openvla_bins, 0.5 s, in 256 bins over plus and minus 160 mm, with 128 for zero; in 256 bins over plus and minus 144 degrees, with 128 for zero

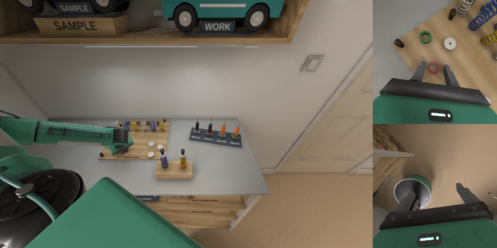R 552 381 347, 0 75 66, 86 34 -38, 110. L -364 146 792, -34 40 85, 74 -45 51, 47. Base. Head 31 41. Camera 660, 0 -75 -66

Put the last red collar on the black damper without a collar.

128 128 128 128 128 128 255 127 129 128 128 128 128 17 128 128 128 128 128
